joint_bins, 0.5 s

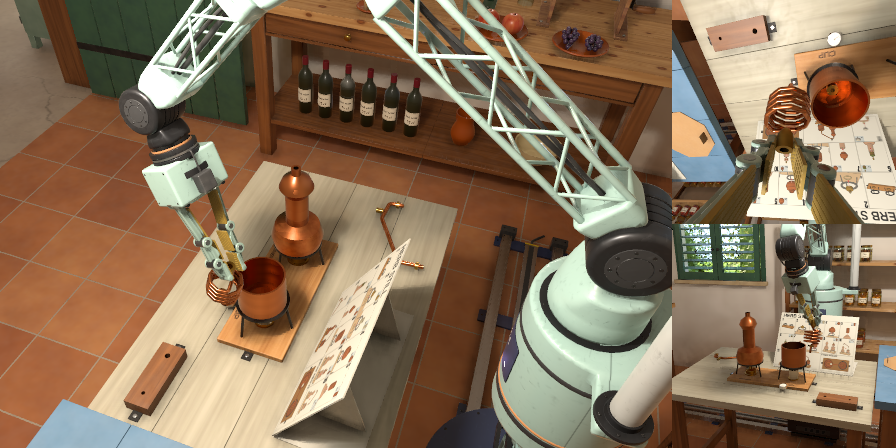R joints -4 46 94 13 66 12, 715 116 316, -43 18 -88, -30 -95 -5, 23. Torso joints 220. Camera 281 789 1195, 22 -68 -70, -94 -33 3

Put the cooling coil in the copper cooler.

168 134 122 156 164 152 20 128
